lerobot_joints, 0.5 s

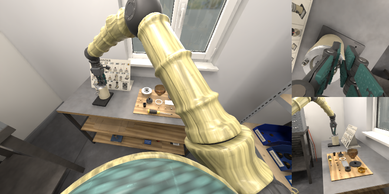R joints 125 -10 32 70 -24 -60 145, 846 150 190, 0 0 -100, -96 26 0, 11. Torso joints 614. Camera 129 -21 666, 69 -18 -70, -26 -97 0
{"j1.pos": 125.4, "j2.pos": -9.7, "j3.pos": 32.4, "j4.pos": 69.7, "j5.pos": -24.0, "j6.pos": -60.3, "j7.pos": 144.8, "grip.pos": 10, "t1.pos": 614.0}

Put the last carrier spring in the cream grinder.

{"j1.pos": 124.9, "j2.pos": -9.9, "j3.pos": 32.0, "j4.pos": 69.8, "j5.pos": -24.0, "j6.pos": -59.5, "j7.pos": 144.9, "grip.pos": 8, "t1.pos": 614.0}
